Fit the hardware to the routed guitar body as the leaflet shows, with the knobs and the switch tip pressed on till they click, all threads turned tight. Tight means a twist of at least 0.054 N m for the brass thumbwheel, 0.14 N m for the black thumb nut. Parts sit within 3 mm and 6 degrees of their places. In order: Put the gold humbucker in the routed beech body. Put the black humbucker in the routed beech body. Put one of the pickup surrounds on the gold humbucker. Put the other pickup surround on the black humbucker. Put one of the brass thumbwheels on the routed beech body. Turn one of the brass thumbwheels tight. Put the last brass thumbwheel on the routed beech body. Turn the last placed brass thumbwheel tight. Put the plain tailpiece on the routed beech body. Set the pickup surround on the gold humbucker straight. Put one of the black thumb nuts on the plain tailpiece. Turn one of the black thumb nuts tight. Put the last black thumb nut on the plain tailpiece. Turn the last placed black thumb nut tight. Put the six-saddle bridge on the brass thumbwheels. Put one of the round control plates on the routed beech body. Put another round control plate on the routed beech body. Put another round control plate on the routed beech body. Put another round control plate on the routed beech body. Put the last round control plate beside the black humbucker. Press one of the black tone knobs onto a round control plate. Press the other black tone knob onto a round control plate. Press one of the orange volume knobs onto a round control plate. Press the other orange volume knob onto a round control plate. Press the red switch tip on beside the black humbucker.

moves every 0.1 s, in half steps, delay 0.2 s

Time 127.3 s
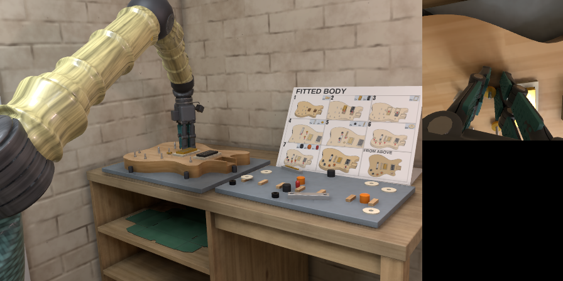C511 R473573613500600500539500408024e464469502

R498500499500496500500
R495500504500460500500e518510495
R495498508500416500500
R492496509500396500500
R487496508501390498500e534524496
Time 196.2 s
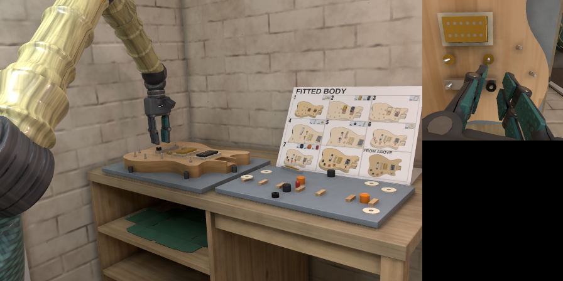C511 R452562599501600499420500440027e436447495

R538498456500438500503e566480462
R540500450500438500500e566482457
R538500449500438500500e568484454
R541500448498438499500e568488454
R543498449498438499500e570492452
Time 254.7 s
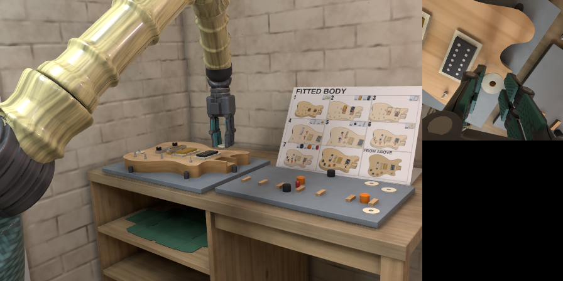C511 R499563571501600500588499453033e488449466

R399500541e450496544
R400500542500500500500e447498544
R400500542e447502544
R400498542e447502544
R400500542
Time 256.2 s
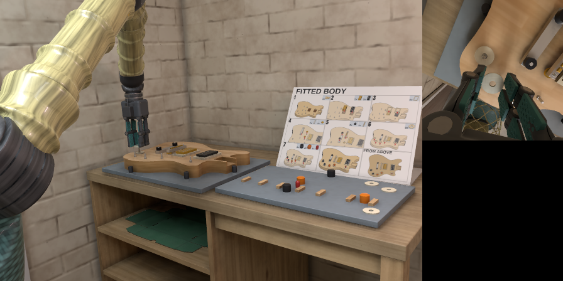C511 R429565601501600499589499454032e450453496

hold
R498500499
R495504489
R490508479
R488510475
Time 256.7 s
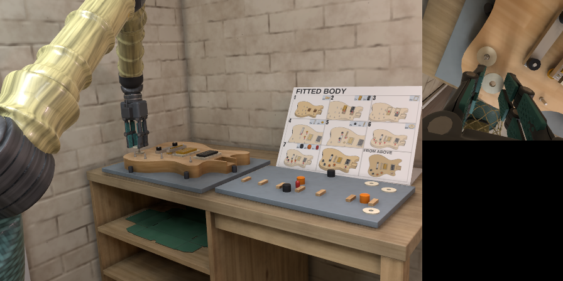C511 R429566600500600499589499454032e450452496

R489512481
R495514489
R499516497
R500520500
R500522500
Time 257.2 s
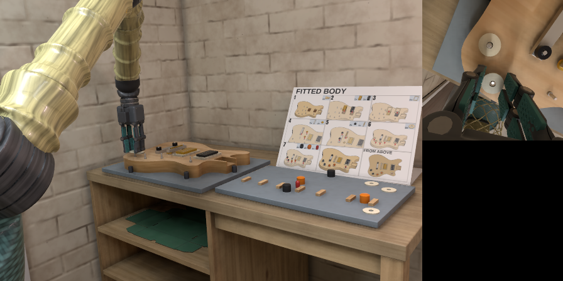C511 R427570596500600499589499454032e449451495

R500518500
R500510500
hold
hold
R498500499500502500510
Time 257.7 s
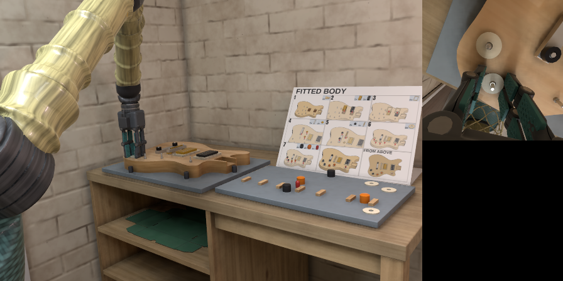C511 R427573596500600499589499454032e449452496

hold
R500500500500500500500
R500500500
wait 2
R500484500
R501468498e508488488
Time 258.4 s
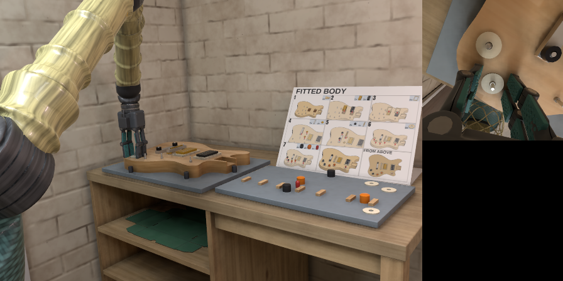C511 R427573596500600499589499454043e449452496

R514454493
R533448483
R560462470500498500500
R585482458
R597496454500498500500e567488453
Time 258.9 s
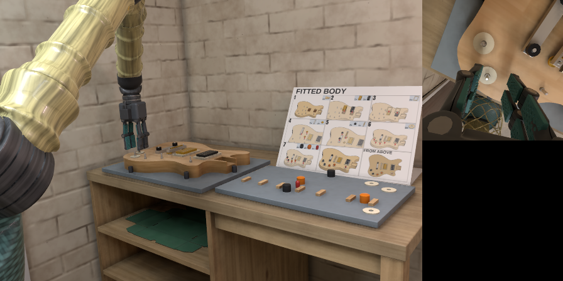C511 R432563594501600499589499454043e454447489

R597498454500496500500
R596500453
R596498453500498500503
R596498453e558496452
R598500452498498499500e558500452
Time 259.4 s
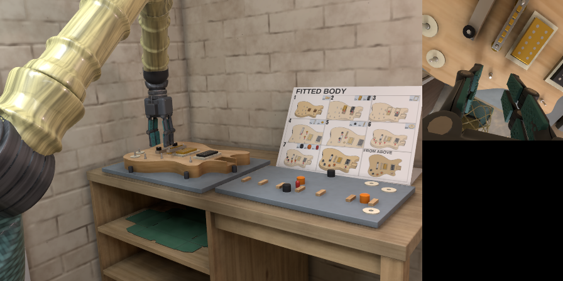C511 R458562581500600500590500456043e471443476

R597500454e555502452
R595500454500498500500e553502451
R596500453e551504452
R597500451498498499500e549506451
R596500453499496497500e546510451
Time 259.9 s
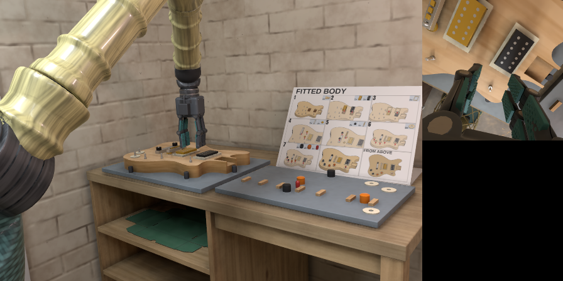C511 R486562568500600500591500458046e487444462

R596500455e546510451
R595498454500498500500
R596498453500498500500
R596500453
R596498453498498499503e540518454
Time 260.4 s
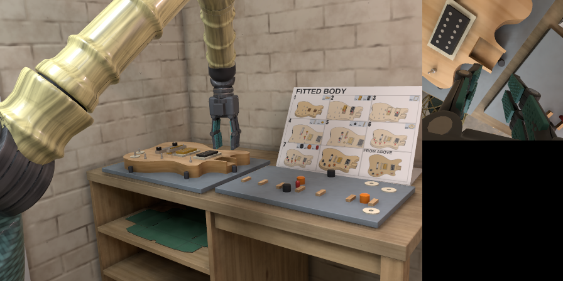C511 R513562555500600500592500460046e500447448

R595498454e542524454
R597502454500498500500
R597502454501498498500
R595498454501498498500
R593496453e531524463
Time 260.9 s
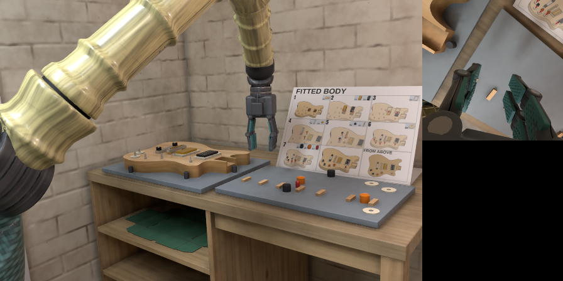C511 R540562542499600500592500462049e511453436

R594500452498496499500e533528464
R597500454e531530468
R597500454
R595500454501498498500
R593500453
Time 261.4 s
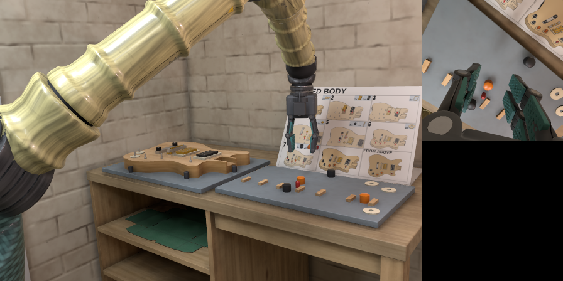C511 R567562529500600500593500464049e520461427

R595500454501498498500e525534480
R592504455e526538486
R582516458498498499500e524540492
R571526465498496499500
R553538475
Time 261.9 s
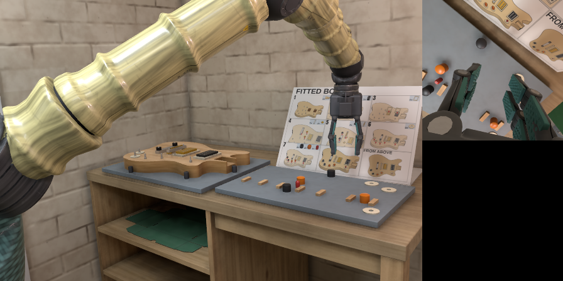C511 R593563517500600500594501466049e527471422

R534546484
R516542494
R504530498
R498512499
R497502501
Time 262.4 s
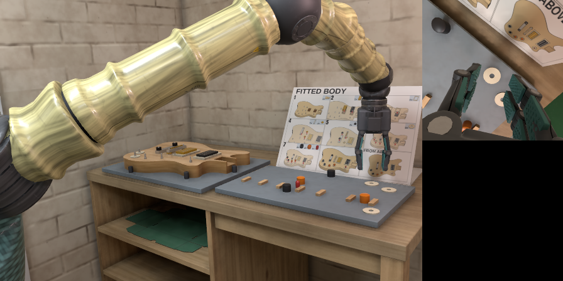C511 R604574512499600500595500467049e531479424

hold
hold
R497510498
R495522497
R495530497
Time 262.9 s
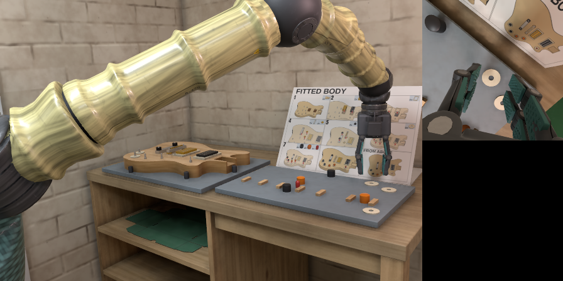C511 R604576511500600500595500467049e531479424

R496530499
R497524501
R498516499
R498508499
hold
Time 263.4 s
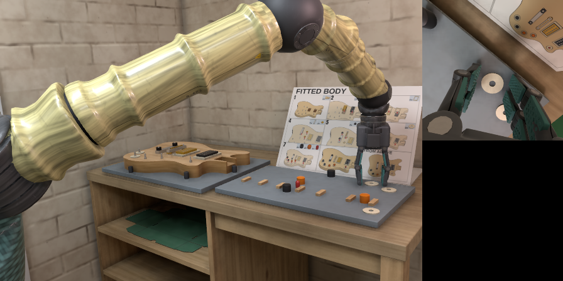C511 R603583511500600500595500467049e532481424

hold
R500502500500502500460
R500502500502502501460
R497502501502500501460
R497504501500500500468
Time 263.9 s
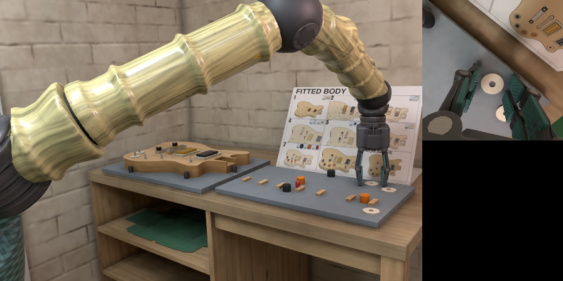C511 R603583511500600500594500467031e532481424

R497504501500500500500
hold
hold
hold
R497490501
R497472501
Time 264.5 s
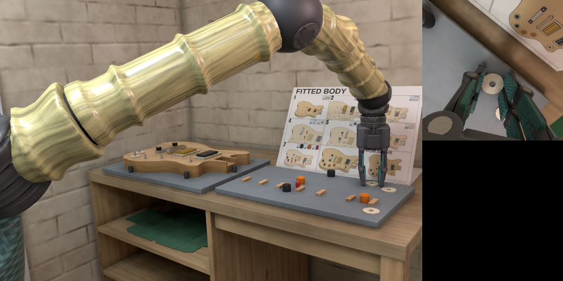C511 R603583511500600500594500467031e532481425

R493446503e494482487
R484426506
R465422517
R443430529500502500500
R422456539
